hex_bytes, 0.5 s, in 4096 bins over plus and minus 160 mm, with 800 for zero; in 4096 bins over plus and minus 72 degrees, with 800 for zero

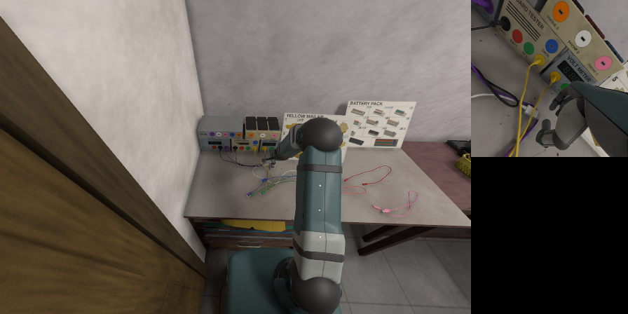R 222 737 631, 5 100 1, 3 -1 100, 12, tips 17 27 106, 17 66 107, 6 44 74. Base. Camera 757, 0 74 68, 100 0 0

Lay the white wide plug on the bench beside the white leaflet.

9537908987F77E5797DEC8017E18157FB82181B800800815800800800
